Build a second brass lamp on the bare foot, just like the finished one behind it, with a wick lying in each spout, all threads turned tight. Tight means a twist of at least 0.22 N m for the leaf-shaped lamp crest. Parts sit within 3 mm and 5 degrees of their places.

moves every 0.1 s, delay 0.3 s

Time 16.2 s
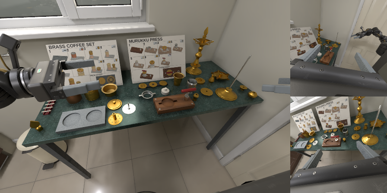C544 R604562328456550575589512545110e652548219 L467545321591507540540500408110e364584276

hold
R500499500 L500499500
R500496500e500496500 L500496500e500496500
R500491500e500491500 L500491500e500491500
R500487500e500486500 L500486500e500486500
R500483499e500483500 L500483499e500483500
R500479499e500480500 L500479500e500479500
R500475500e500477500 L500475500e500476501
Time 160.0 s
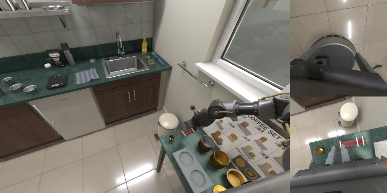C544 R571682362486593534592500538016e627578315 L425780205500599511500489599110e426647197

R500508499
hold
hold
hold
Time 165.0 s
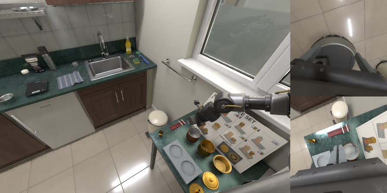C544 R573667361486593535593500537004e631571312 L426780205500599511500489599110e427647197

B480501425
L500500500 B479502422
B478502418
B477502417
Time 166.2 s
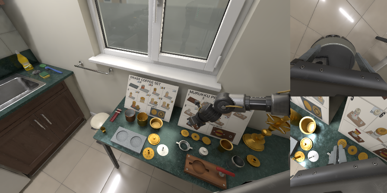C544 R573667361486593535593500537004e634571307 L425780205500599511500489599110e426647198

B480502425
R499500500 B481502431
B483502436
R499500500 B484502441
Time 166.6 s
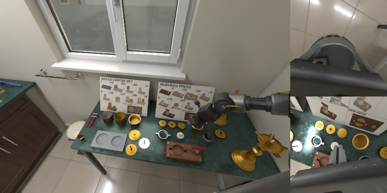C544 R573667361486593535593500537004e631571312 L425780205500599511500489599110e426647197

B486501447
B488501454
R498500501 B490501460
L500500499 B491501467
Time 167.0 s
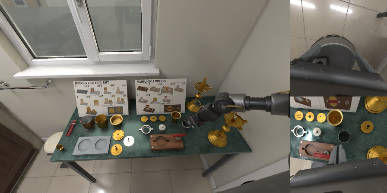C544 R573667361486593535593500537004e631571312 L425780205500599511500489599110e426647197

B493501474
B496501482
R499500501 B498501490
hold
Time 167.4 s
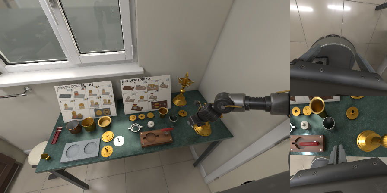C544 R573667361486593535593500537004e631571312 L425780205500599511500489599110e426647197

hold
hold
hold
hold
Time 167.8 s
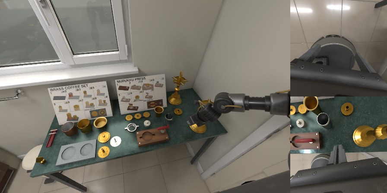C544 R572667361486593535593500537004e631571313 L425780205500599511500489599110e426647197

R500486500500501500500 B500500500
R500471500499502500500
R501454500498504500500
R504446501497505499500
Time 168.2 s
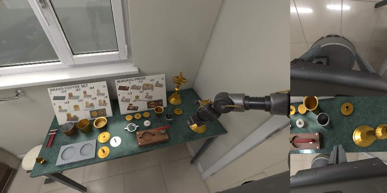C544 R572667361486593535593500537004e631571313 L425780205500599511500489599110e426647197

R515444505496505498500
R527452510494506497500
R542467515491506497500
R550482518490506497500e504485495
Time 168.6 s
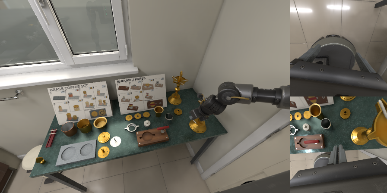C544 R574648362488593534595501532004e634560311 L426780205500599511500489599110e426647197

R550494517490505498500e501490498
R544498516492504498500
R535500513494503498500
R527500510495502498500
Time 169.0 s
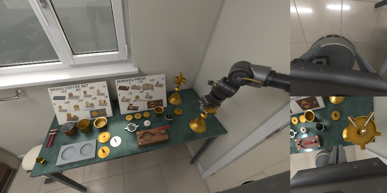C544 R588636367493597525597500526004e636555309 L426780205500599511500489599110e427647197

R518500506497501498500
R511500504498501499500
hold
hold
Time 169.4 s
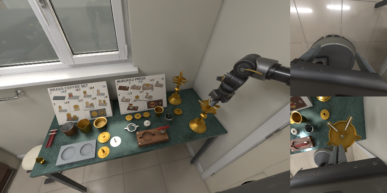C544 R603636372496599515598501521004e635554310 L425779205500599511500489599110e426647197

hold
hold
R501510500
R502521501
R502525501500499499500
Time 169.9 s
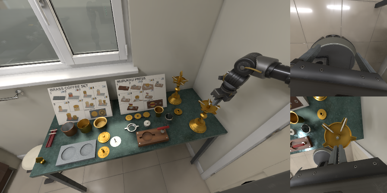C544 R606636373497599514598500520004e634553311 L425779205500599511500489599110e426647197

R501521501
R500515500
R500509499
hold
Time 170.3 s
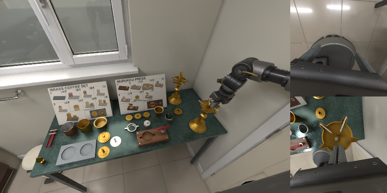C544 R606643373497599513598500521004e633557312 L425779205500599511500489599110e426647197

hold
hold
hold
hold
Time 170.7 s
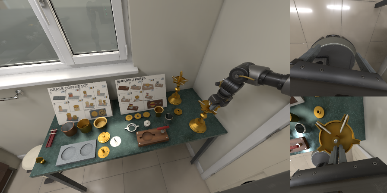C544 R607647373497599514598500521004e633558312 L425779205500599511500489599110e426647197

R500502500
R500504500500501501500
R500504500
R500503501
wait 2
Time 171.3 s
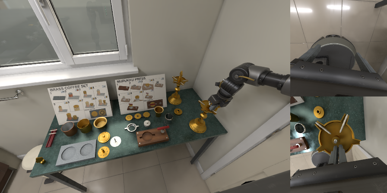C544 R607648373497599514598500521004e633558312 L426779205500599511500489599110e426647197

hold
hold
R499500500500500500510
R499500500500500500508
hold
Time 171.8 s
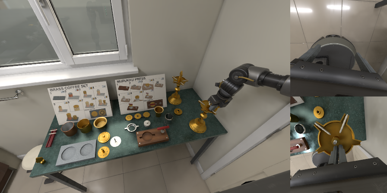C544 R607648373497599514598500520004e633559312 L426779205500599511500489599110e426647197

hold
R500498499
R500490499
R500478500
R497464500501500500500
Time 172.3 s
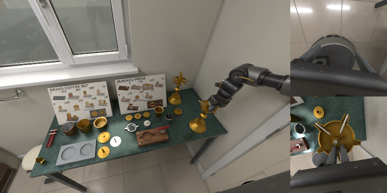C544 R606648373497599514598500520012e633559312 L425779205500599511500489599110e426647197

R491456499503500501500
R478459496505500501500e504483494
R465469494506500501500
R461492492502500500500
